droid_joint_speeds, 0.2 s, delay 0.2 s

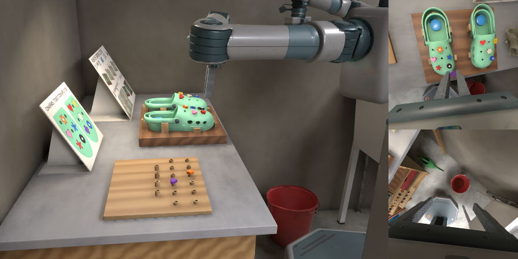R joints 99 33 -79 116 -76 101 -96, 507 -124 248, 0 0 -100, 0 -100 0, 128. L joints 102 81 -95 131 -92 87 -72, 460 426 160, 18 0 -98, 84 -52 15, 19. Torso joints 657. Base. Camera -581 1276 501, 75 -57 -34, -60 -80 0

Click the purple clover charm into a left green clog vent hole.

[0.03, -0.01, 0.01, -0.01, 0.03, 0.02, 0.00, 0.00, 0.03, -0.40, -0.23, -0.44, -0.12, -0.25, 0.00, 1.00, -0.016, 0.000, 0.000, 0.00]
